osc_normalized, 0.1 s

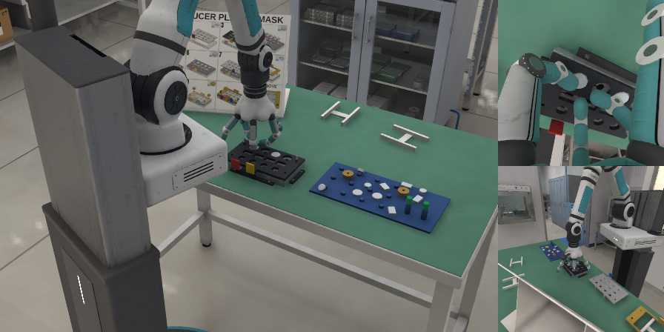R 422 123 40, 0 0 -100, -15 -99 0, 21, tips 0 -18 133, 97 -32 142, 11 16 133, -11 15 133, -93 -30 143. Base. Camera -474 -977 919, 52 65 -56, 78 -63 -1

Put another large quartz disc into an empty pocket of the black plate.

[0.031, -0.120, 0.044, 0.000, -0.001, 0.168, 0.62, 0.000, 0.000, 0.000, 0.019, -0.005, -0.017, 0.000, 0.000, 0.000, 0.000, 0.000, 0.000, -0.023, -0.008, -0.015, 0.000, 0.000, 0.000]
